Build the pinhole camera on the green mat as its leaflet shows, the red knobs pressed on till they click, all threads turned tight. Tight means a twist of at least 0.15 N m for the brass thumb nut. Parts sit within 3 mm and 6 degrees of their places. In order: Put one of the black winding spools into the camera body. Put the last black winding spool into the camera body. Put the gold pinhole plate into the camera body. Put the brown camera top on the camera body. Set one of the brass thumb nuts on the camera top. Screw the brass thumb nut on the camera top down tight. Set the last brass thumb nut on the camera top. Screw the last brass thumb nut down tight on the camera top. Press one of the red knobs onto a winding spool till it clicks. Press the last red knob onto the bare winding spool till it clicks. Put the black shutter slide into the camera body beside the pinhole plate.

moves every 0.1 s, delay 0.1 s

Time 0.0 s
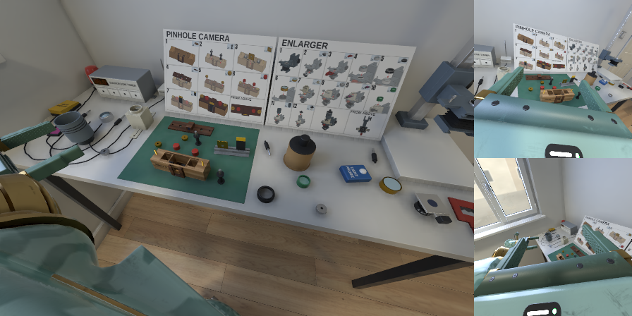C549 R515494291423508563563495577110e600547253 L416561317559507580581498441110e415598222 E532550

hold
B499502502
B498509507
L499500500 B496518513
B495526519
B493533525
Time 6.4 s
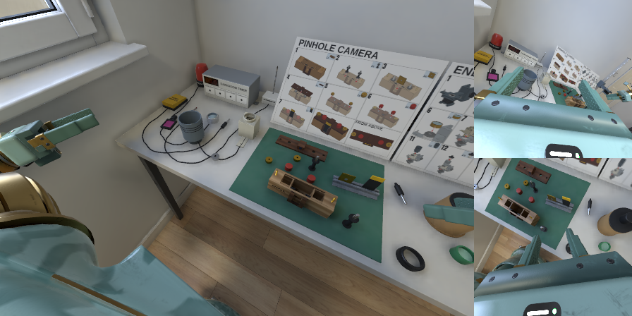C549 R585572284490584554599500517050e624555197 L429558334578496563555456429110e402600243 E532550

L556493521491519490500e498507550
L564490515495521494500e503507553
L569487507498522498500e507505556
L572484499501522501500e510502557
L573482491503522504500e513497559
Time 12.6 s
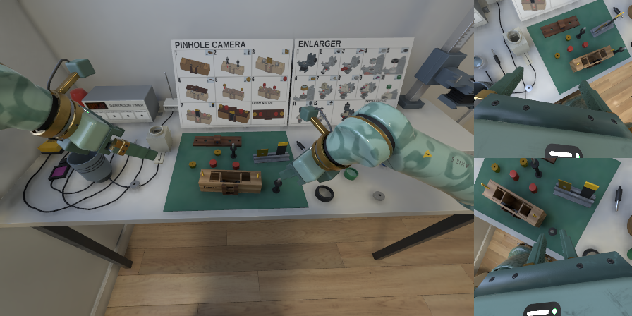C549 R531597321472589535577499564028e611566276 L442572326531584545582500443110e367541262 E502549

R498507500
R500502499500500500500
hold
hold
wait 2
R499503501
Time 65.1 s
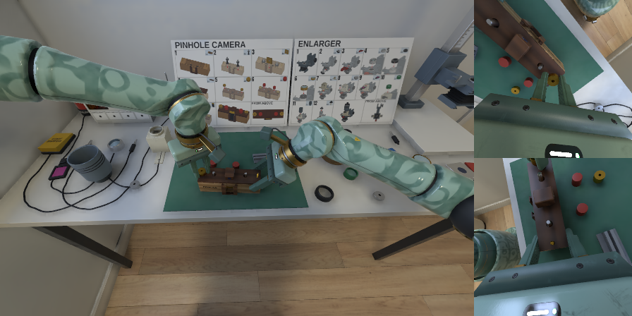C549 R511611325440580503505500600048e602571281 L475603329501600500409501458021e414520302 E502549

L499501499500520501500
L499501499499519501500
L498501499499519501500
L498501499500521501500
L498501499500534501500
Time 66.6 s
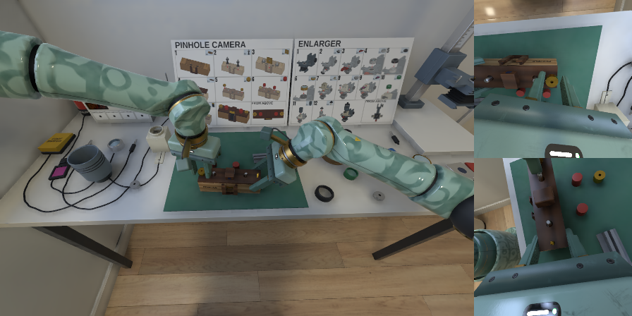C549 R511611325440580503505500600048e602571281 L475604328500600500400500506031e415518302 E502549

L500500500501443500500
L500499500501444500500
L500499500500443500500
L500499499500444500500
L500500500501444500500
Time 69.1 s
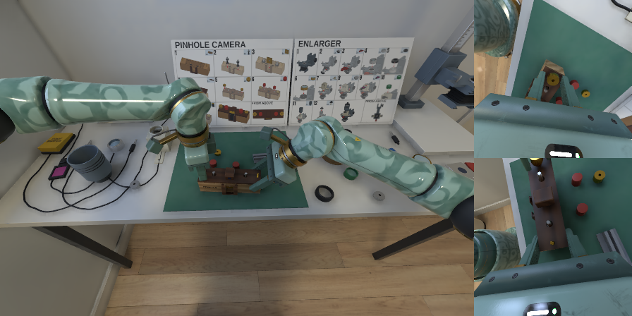C549 R511611325440580503505500600048e602571281 L475603328500600500461500592031e409537302 E502549

L500500499500479500500
hold
hold
hold
L500499500500514500469
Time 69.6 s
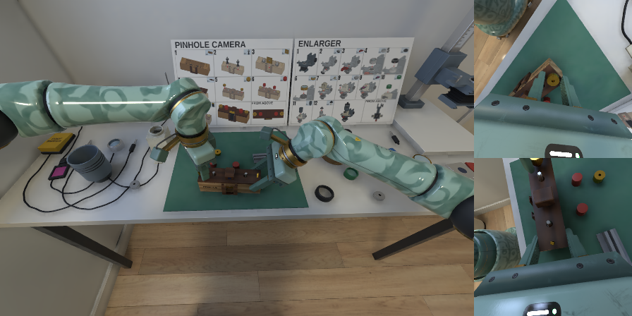C549 R511611325440580503505500600048e602571281 L475604328500600500444500583031e409538302 E502549

L500499500500529500500
L500499499500543500500
L500499499500552501500
L500500499500555501500
L500500500500556500500
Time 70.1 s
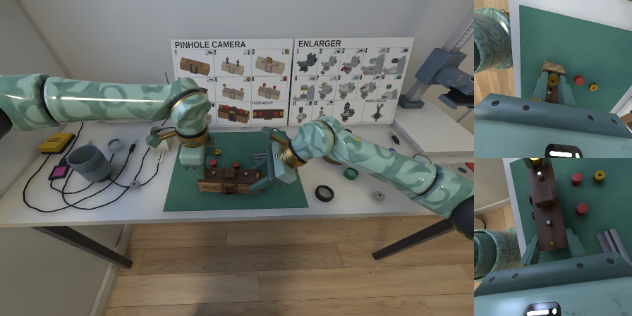C549 R511611325440580503505500600048e602571281 L475603328500600500520500598021e410534303 E502549

L500500500500557500500
L499500500500556500500
L499500500500556500500
L499500500500554501500
L499500500500541501500
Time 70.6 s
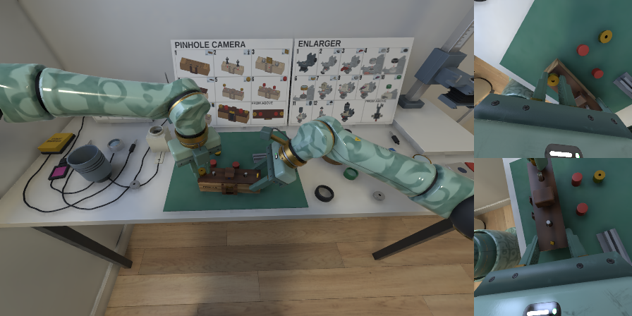C549 R511611325440580503505500600048e602571281 L475603328500600500594500533021e410529303 E502549

L499500500500526501500e503492500
L499500500500520501500
L499500500500519501500
L499500500500518501500
L499500499500518501500
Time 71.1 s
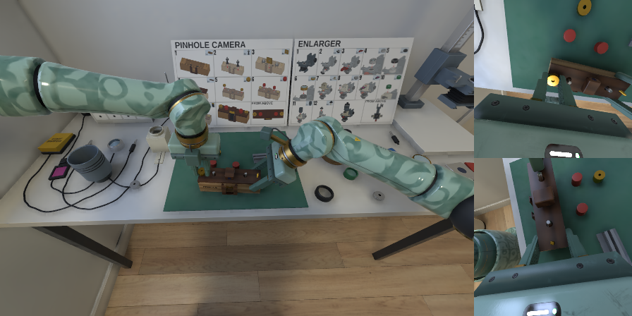C549 R511611325440580503505500600048e602571281 L475604328500600500600500492021e411527303 E502549

L499500499500519501500
L499500500500519501500
L499500500500518501500
L499500500500518501500
L499500500500518501500
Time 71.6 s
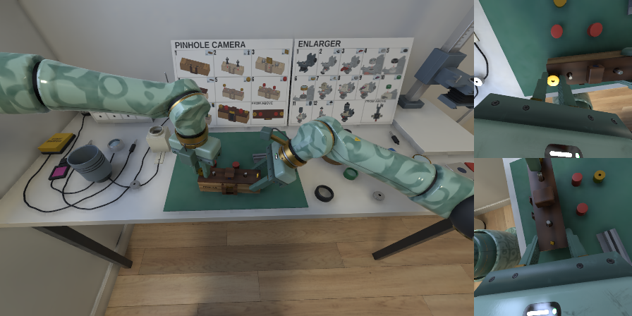C549 R511611325440580503505500600048e602571281 L475604328500600500591500458021e412526303 E502549

L499500500500521501500
L499500500500534501500
L499500500500545501500
L499500499500539501500
L499500499500527501500
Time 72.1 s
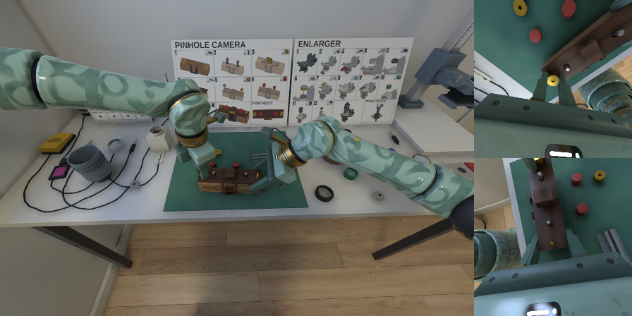C549 R511611325440580503505500600048e602571281 L475604328500600500550500414021e412524302 E502549

L499500499500521501500
L499500500500519501500
L499500500500518500500
L499500500500520500500
L499500499500534501500
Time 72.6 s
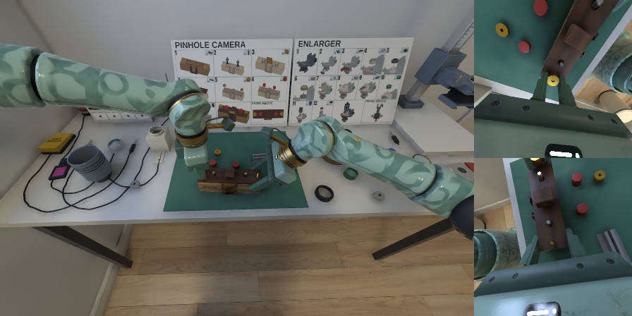C549 R511611325440580503505500600048e602571281 L475604328500600500515500401021e413523302 E502549

L499501499500548501500
L499501499499554501500
L499501499499556501500
L499501499499556500500
L499501499499554501500
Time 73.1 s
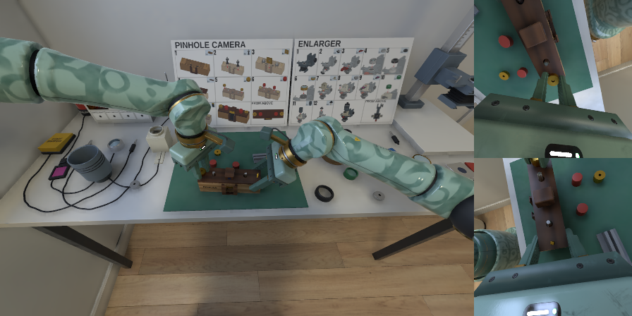C549 R511611325440580503505500600048e602571281 L475604329500600500427501431021e414520302 E502549

L499501499499541501500
L499501499499527501500
L499501499500520501500
L499501499500519501500
L498501499499519501500
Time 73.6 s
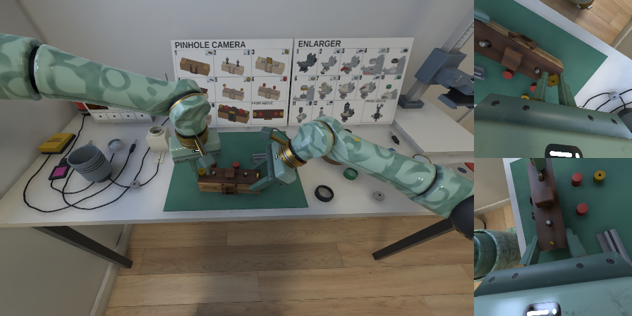C549 R511611325440580503505500600048e602571281 L475604329500600501402500480021e415519302 E502549

L498501499499521500500
L498501499500533501500
L498501499500546501500
L498501499499546501500
L498501499499536501510
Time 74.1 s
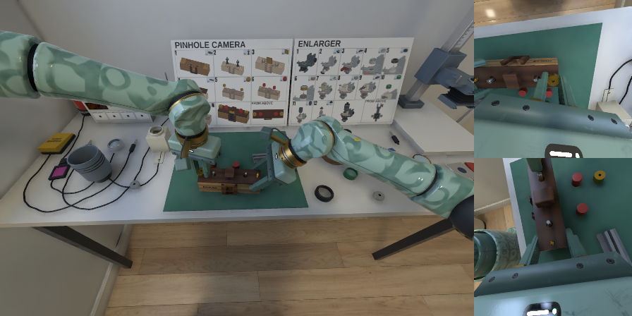C549 R511611325440580503505500600048e602571281 L475604329500600500410500543021e415518302 E502549

L498501499500521501500
L499500499500506500500
L500499500500488500500
L500499500500472500500
L500500500500458500500e500500500
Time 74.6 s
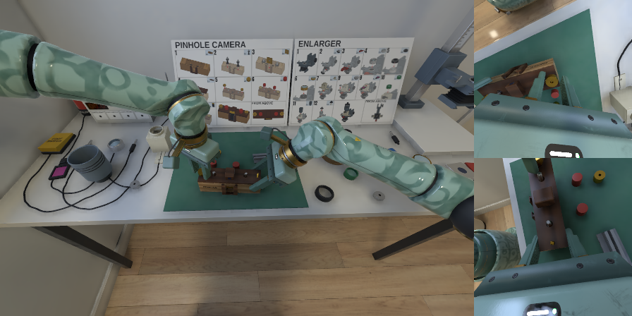C549 R511611325440580503505500600048e602571281 L475604328500600500409500542031e415518302 E502549

L501500499500449500500
L501499499501445500500
L500499499501444500500
L500500500500444500500
L500500500500444500500
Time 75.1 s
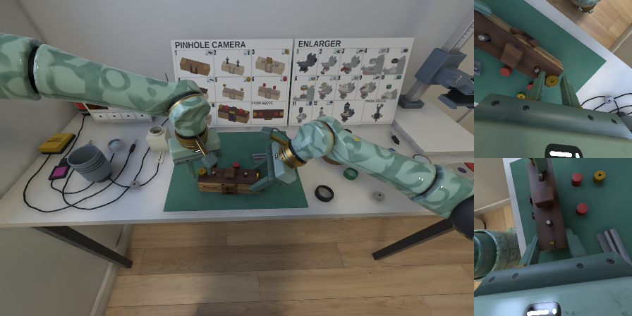C549 R511611325440580503505500600048e602571281 L475604328500600500416500446031e415520302 E502549

L500499500501444500500
L500499499501444500500
L500500499500443500500
L500500500500444500500
L501500500501444500500e498503500
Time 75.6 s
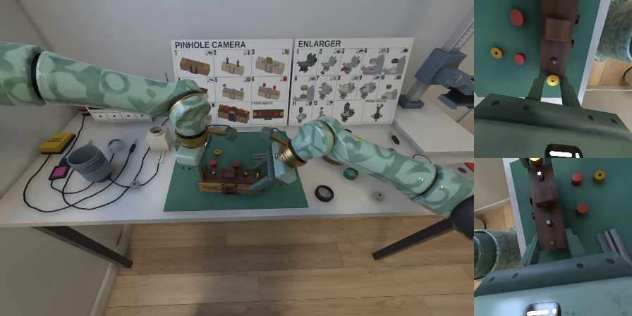C549 R511611325440580503505500600048e602571281 L475604328500600500504500400031e413523303 E502549

L501500499501443500500
L500499499501444500500
L500499500501444500500
L500499500501444500500
L500500500500443500500
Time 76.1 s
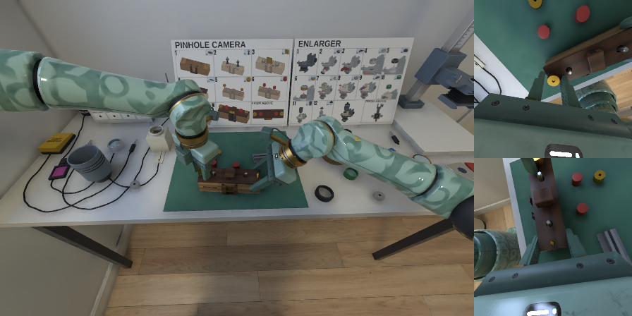C549 R511611325440580503505500600048e602571281 L475604328499600500588501453031e412526303 E502549

L500500499500443499500
L501500499501444500500
L501499499501444500500e499504500
L500499500500444500500
L500499500500444500500
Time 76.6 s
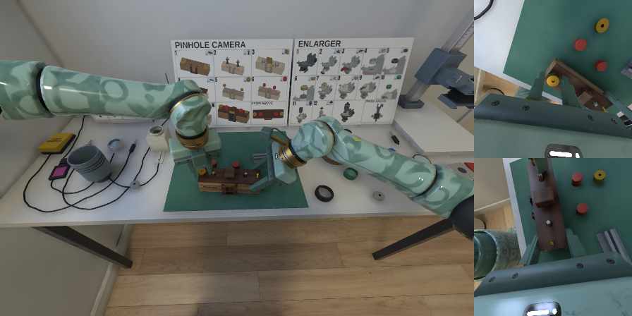C549 R511612325440580503505500600048e602571281 L475604328500600500585500553031e411530303 E502549

L500500500500444500500
L501500499501444500500
L500499500501444500500
L500499500500444500500
L500500500500445499500
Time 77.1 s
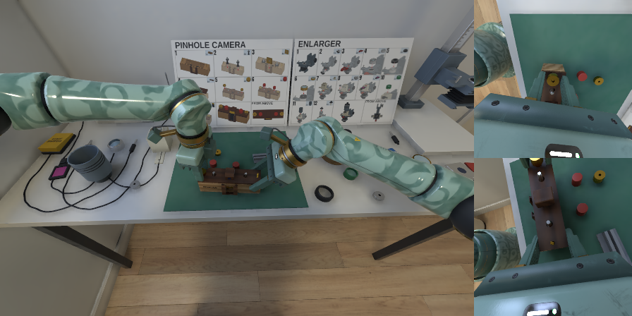C549 R511612325440580503505500600048e602571281 L475604329500600500497500600031e410535303 E502549

L500500499500453500500
L500500499500464500500e499504500
L501499500501479500500
hold
hold
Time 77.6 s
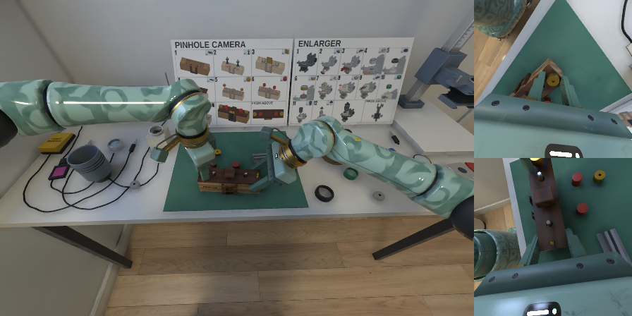C549 R511611325440580503505500600048e602571281 L475604328500600500445499583031e409537302 E502549

hold
L500500499500514500469
L500500499499530500500
L500500499499543500500
L499500499500551500500
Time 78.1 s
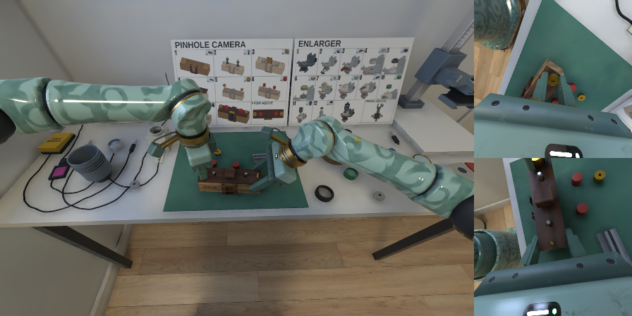C549 R511611325440580503505500600048e602571281 L475604328500600500481500598021e409536303 E502549

L499500500500555500500
L499500500500556501500
L499500500500556501500
L499500500500556501500
L499500500500556501500
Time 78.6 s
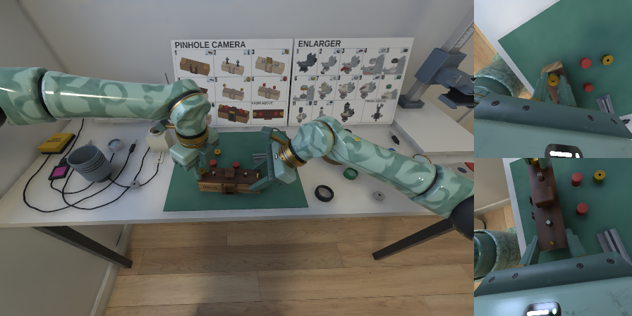C549 R511611325440580503505500600048e602571281 L475604328500600500574500567021e410531303 E502549

L499500500500557501500
L499500500499556501500
L499500500499553501500
L499500500500541500500
L499500500500527500500
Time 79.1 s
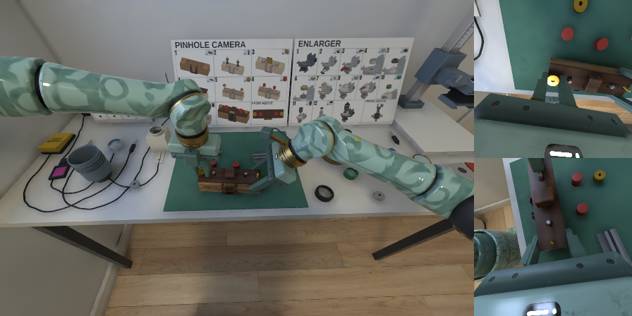C549 R511611325440580503505500600048e602571281 L475604328500600500598500478021e411527303 E502549

L499500500500520500500e503494500
L499500500500519500500
L499500500500518500500
L499500500500518500500
L500500500500518500500
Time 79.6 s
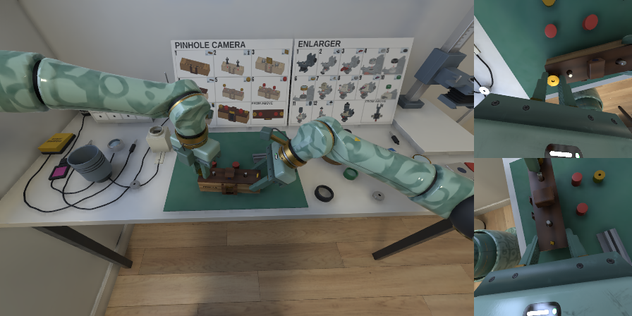C549 R511612325440580503505500600048e602571281 L475604328500600500584500445021e412525303 E502549

L500500500500518501500
L499500500500519501500
L499500500500519500500
L499500499500518500500
L499500499500521500500
